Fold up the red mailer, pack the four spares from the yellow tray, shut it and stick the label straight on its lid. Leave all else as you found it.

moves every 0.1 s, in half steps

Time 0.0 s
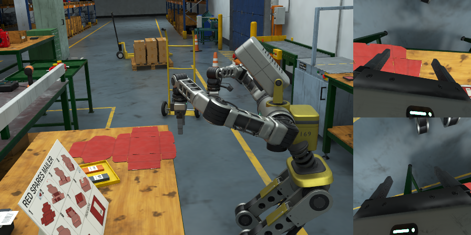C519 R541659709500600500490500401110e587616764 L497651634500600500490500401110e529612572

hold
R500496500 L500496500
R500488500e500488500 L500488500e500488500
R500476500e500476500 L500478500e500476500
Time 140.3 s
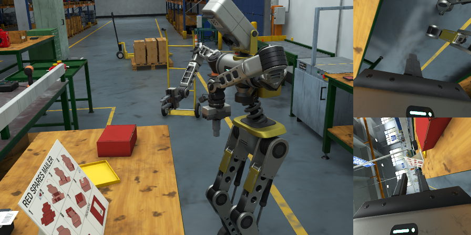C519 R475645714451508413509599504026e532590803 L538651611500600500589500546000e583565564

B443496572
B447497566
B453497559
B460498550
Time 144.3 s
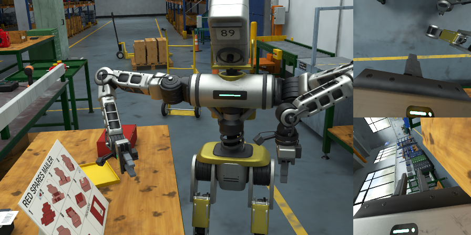C519 R455645523536509407503599510026e422589623 L574652507500600500520500598000e639565511

R477502543500508500500
R456506581500514500500
R437508598498518499500
R425510597498520499500
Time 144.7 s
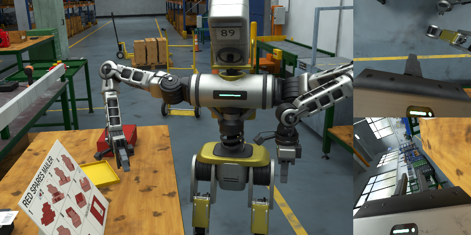C519 R446646537527508404504599509026e427583631 L574651507500600500521500598000e639565511

R413514589500522498500
R400518580500522498500
R389522566498522499500
R381524552498522499500e493522498
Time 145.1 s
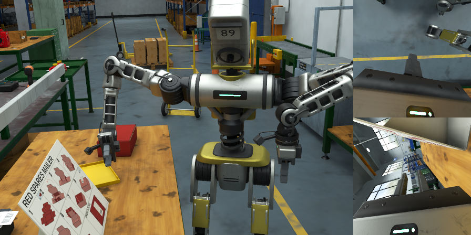C519 R425650555511507401506599508026e430579634 L574652507500600500520500598000e639565511

R376528530498522500500
R372530509498522500500
R376534483500522498500
R383534461500524498500e460542438
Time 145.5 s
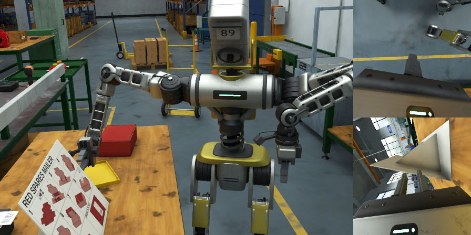C519 R399656558496506400508600506026e425587629 L574651507500600500520500598000e639565511

R395532439498524500500e458540420
R408532426498522500500e464542420
R424532418500520498500
R437528412500520498500
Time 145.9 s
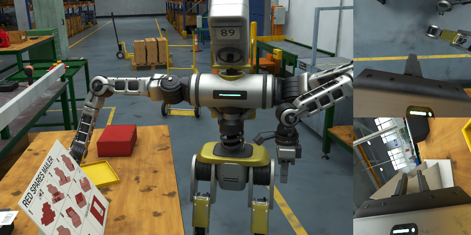C519 R379663544481505402509600503026e418596613 L574651507500600500520500598000e639564511

R450524413500518498500
R461522415500518500500
R468520421500516500500
R477516430500514498500
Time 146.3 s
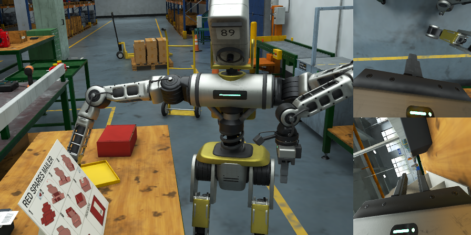C519 R370668527470504405510600502026e416603601 L574652507500600500520500598000e639564511

R482512443500512498500
R485510454500508500500
R491506473500504500500
hold
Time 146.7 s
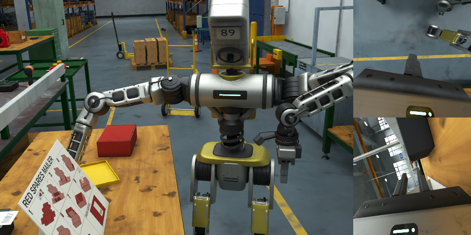C519 R367670517464504407510599501026e416607594 L574652507500600500520500598000e639564511

R500500500
hold
R499500496
R491502480
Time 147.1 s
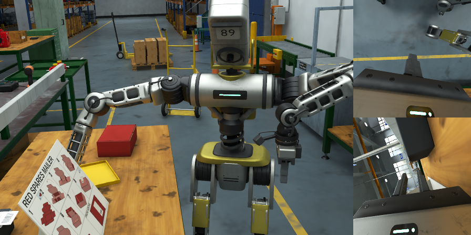C519 R366670516464504407511599501026e416607594 L574652507500600500520500598000e639564511

R483504463
R484504459
R485502465
R489500472
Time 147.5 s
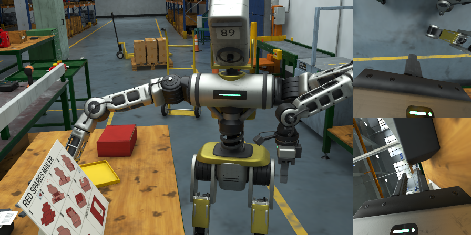C519 R363670508464504407511599500026e417611588 L574652507500600500520500598000e639564511

R493500479500502500474
R495500489
R499500496500500500500
hold
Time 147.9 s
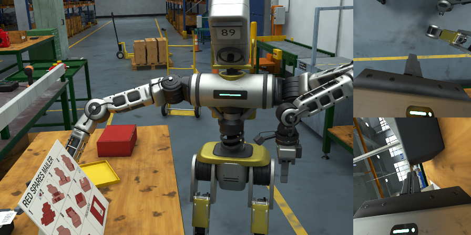C519 R362670506463503407510600500000e417612586 L574651507500600500520500598000e639564511

hold
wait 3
R500506498
R503500497
R508494498
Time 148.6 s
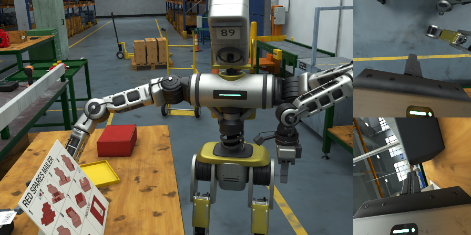C519 R362669506463504407510599500000e417611587 L574652507500600500520500598000e639564511

R512482497
R514470499
R509458504
R507456513
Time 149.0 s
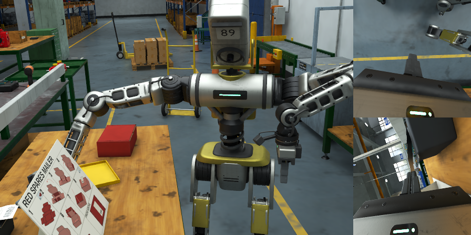C519 R365662506463504407511599500000e416606592 L574652507500600500520500598000e639564511

R508460551
R512470592
R519476611
R525482611
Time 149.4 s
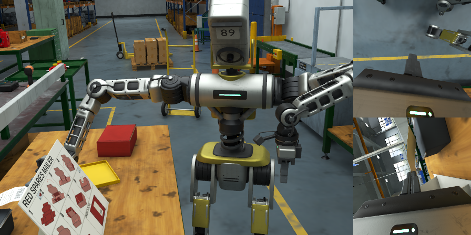C519 R368656525463504407511599501000e417598608 L574651507500600500520500598000e639564511

R531486610e521462577
R537488608e526468572
R545488606
R552488603
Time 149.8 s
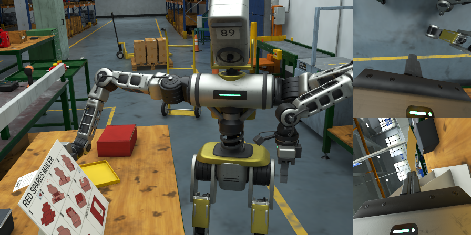C519 R377653548463504407511599501000e422590624 L574651507500600500520500598000e639565511

R561488598
R568488593
R578490584
R586490576
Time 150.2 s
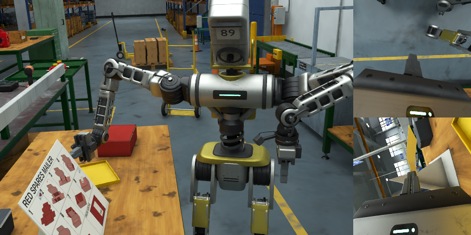C519 R392651567463505407511599501000e430581634 L574652507500600500520500598000e639565511

R592490566
R600490556e535474533
R607490542e531478527
R611490526500496500500
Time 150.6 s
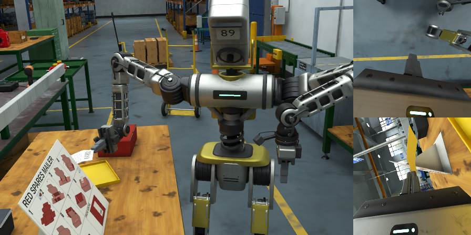C519 R414648578463504407511599501000e437575640 L574652507500600500520500598000e639565511

R610492504500486500500
R607492484500474502500
R602494463502468501500
R599494441502464501500
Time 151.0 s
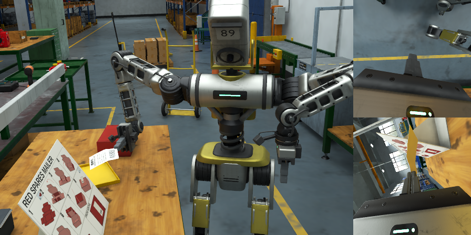C519 R437646573480505402509599504000e437573640 L574651507500600500520500598000e639565511

R587496419502464501500
R571496404502464501500e454512447
R555498396502464501500e450514438
R542500393502466501500
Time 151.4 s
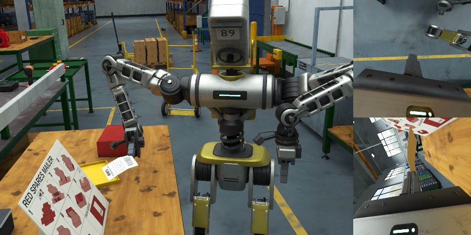C519 R451646552507507400507600507000e429576631 L574652507500600500520500598000e639565511

R530498396502468501500
R519498401502470501500
R509500409502474501500
R505500419502478500500
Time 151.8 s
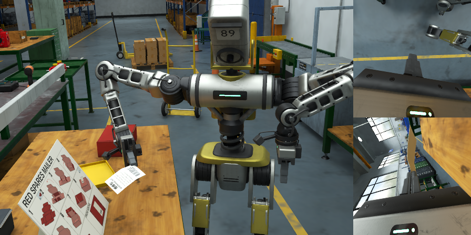C519 R455645531528508404504600509000e424582624 L574652507500600500520500598000e639565511

R502500434502482500500
R500500449500486502500
R497500472
R498500492500498500500
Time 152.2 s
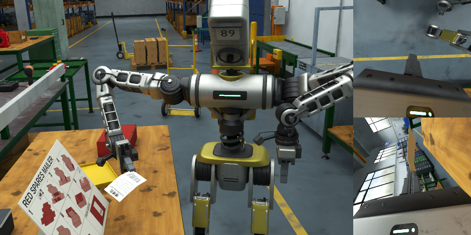C519 R455645522536508407502599510000e421587619 L574652507500600500520500598000e639565511

hold
hold
hold
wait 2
R500500502
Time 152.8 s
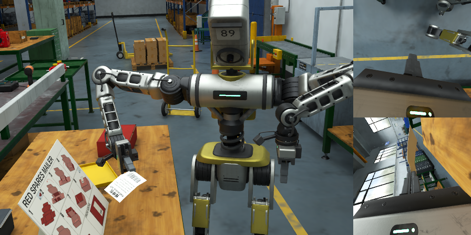C519 R455645522536508407503599510000e421587619 L574652507500600500520500598000e639565511

hold
hold
hold
B498500499
B493500496
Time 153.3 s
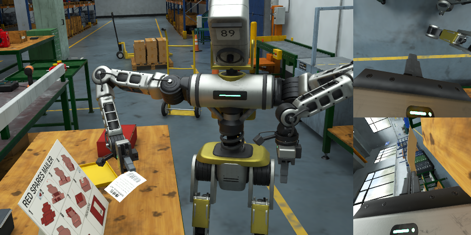C519 R455645522536508407503599510000e421587620 L574652507500600500521500598000e639565511

B485500491
B477500486
B469501481
B462501477
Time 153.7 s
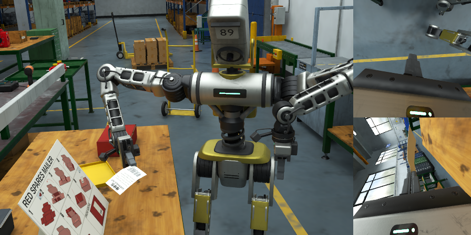C519 R455645535532508406503599510000e424587633 L573652515500600500524500597000e638565516

R499500502 B456501473
R499500502 B450501470
B444502466
B440502463
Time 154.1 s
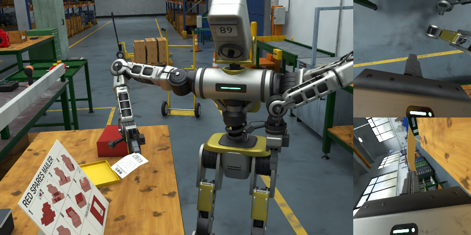C519 R456645564523508403504599510000e435587665 L572652533500600500533500594000e637565529

B436502461
L498500501 B433502459
B431503458
B429503457
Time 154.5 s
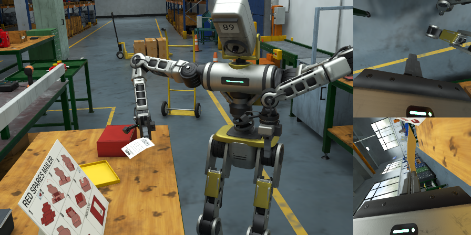C519 R462645603511508401505599509000e453587706 L573652558500600500544500590000e637565546

B429503456
B429503456
R500500500 B430503457
B432503459
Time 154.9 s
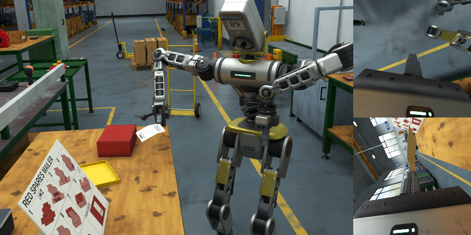C519 R474645644498508400506599508000e479587746 L578652584500600500556500583000e640565564

B436502461
B440502463
B444502466
B449502469
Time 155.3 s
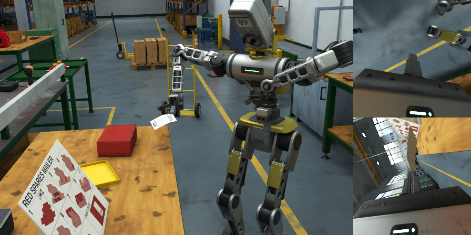C519 R488645677487508401507599507000e505587778 L585651606500600500565500576000e644565579

B455501472
B461500476
B468500481
B476500485
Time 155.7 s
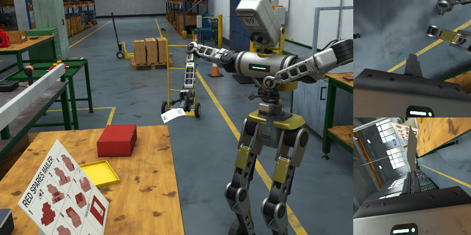C519 R500645698479508402507599507000e524587798 L591651620500600500570500571000e648565588

R498500496 L500500497 B484501490
B491500495
R500500497 B500500496
B510500489
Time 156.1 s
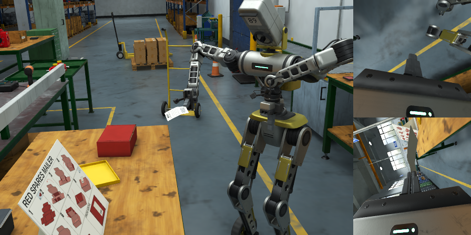C519 R503645703477508403507600507000e529587803 L593651624500600500572500570000e648565591

L499502499 B520500478
B530499467
R499502502 B540498456
L497500500 B548498447
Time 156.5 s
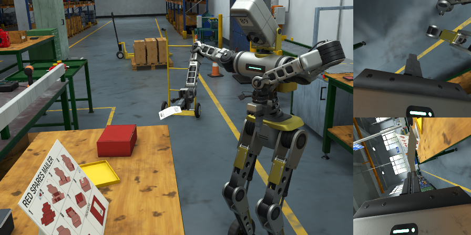C519 R494645706468508405508600506000e529587803 L576651618500600500578500563000e628565580

B555497439
B560496434
L497500501 B564496429
B566495426
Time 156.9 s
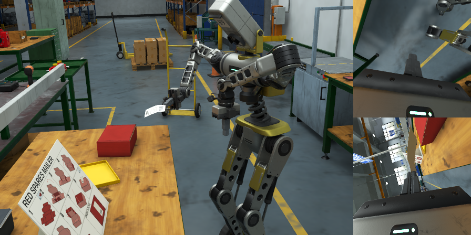C519 R475645715450508414509599504000e528587803 L538651613500600500589500546000e582565565

R499500502 B567495425
B566495427
B563496430
B559497435
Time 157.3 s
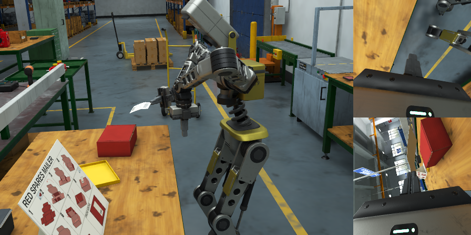C519 R456645730433508427510599502000e528587803 L495652616500600500597500525000e528565560

B553497441
B546497449
L502500500 B537498458
R502500498 B528499469
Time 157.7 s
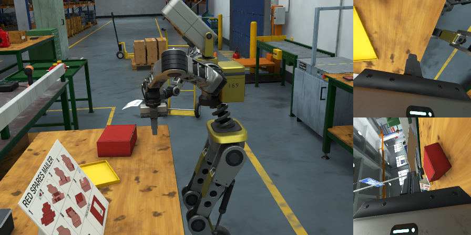C519 R445646742422508438510599500000e528587804 L465652624500600500600500510000e489565563

B518500480
R500498498 B508500491
L502498498
hold
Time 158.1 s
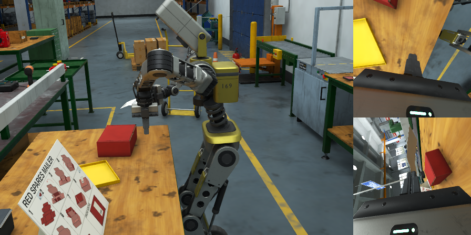C519 R443645745420508441510599500000e528587804 L459652626500600500600500506000e480565565

hold
L500502500
hold
hold
hold
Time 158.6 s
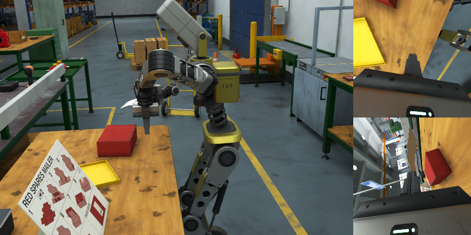C519 R443645745420508441510599500000e528587804 L460652626500600500600500506000e481565565

R481508457498488500500 L471498529500502500500e467510521
R462518413498476500500 L442494560e437508552
R455522393498472500500 L428494576500504498500e428498572
R463520389496472500500 L428494578500504500500
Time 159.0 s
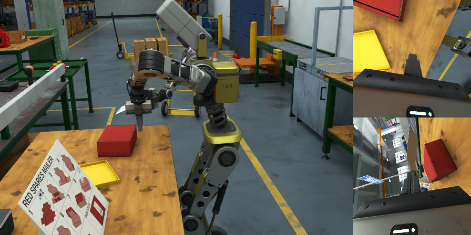C519 R437648730429507430510599500000e516597805 L449651636500600500600500504000e470565574

R473518385496470500500 L428494578500504502500
R479518385498470500500 L424494580
R485514396498474500500 L424492582502504500500
R492512406498476500500 L426492580502504500500
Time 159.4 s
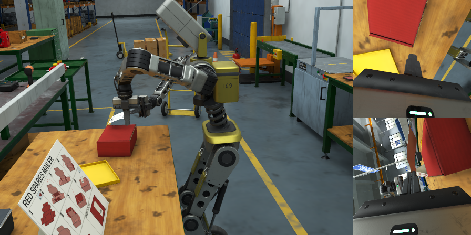C519 R432652706445505417510599499000e498610800 L433649654500600500600500501000e458567592

R498510422498480500500 L428492576500504500500
R502506442500486500500 L430494574500504502500e474514583
R501504470500492500500e474506487 L434494570
R500500490 L438494564500502502500
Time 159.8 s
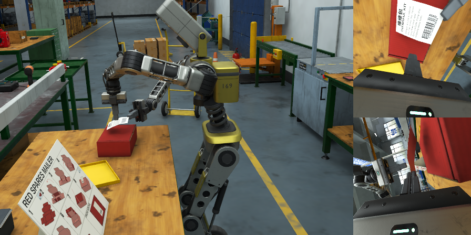C519 R431654693455504411510600500000e489616795 L418648670500600500600500499000e452571610

L444496557500504500500
L451496549
L461496541502502502500
L471498531
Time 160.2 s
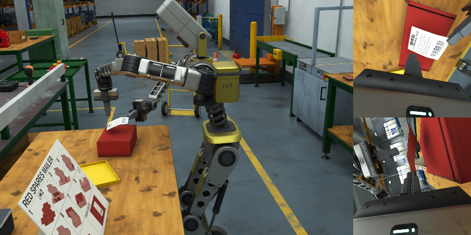C519 R431654693455504411510600500000e489615795 L408647681501600500600499497000e449577624

L484498518
hold
hold
L498500498
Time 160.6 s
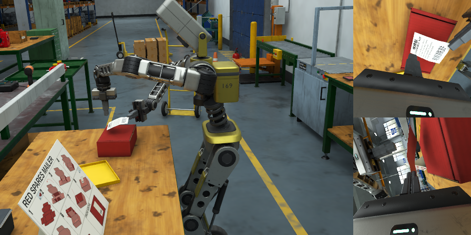C519 R432654693455504411510600500000e489615795 L406647684500600500600500497000e449578627

hold
hold
hold
R498516500500500486500 L506518508
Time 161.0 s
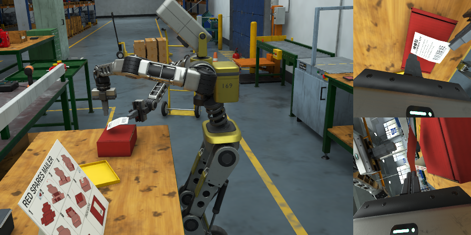C519 R431654693455505411511599500000e489615795 L406647683500600500600500497000e449579627

R494532500499500474500 L512538516
R496538500499500480500 L512548518
R500534498 L510548514
R502526500 L508548510
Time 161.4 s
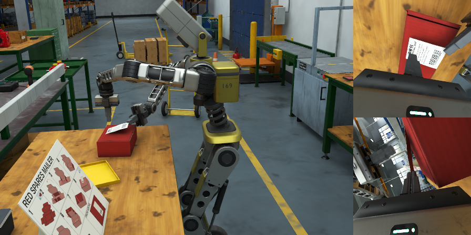C519 R431661693456509411523597499000e487617794 L408657687500600500600500497000e449583630

R500514500 L504546506e500518512
R500506500 L502528504e500510510
R500502500
hold
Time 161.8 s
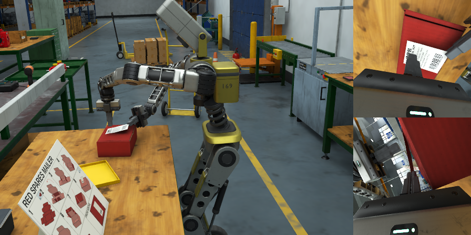C519 R431663693456509411522597499000e486618793 L409662688500600500600500497000e449586631

L500500498
hold
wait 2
R498498498
hold
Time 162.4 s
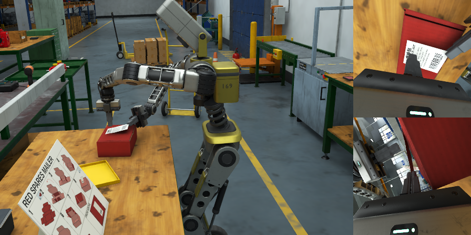C519 R431663693456509411522597499000e486618793 L409662688500600500600500497000e449586631

hold
hold
R500500502500502500500 L500516500
L500530500
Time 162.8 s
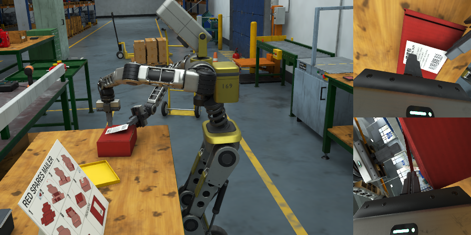C519 R431662693456509411522597499000e487618793 L409663687500600500600500497000e449587631

R500502500500502500500 L500530500
L500524500
R502500500 L500518500
L500514500
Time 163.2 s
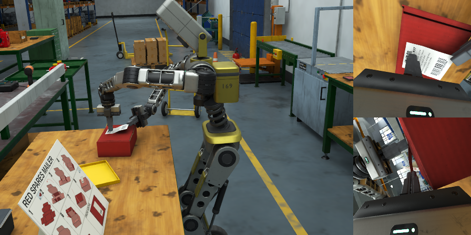C519 R431663693455509411522597499000e487618793 L409669687500600500600500497000e448590632

L500512500
R500500500500500500510 L500512498
R500496500 L498512498
hold
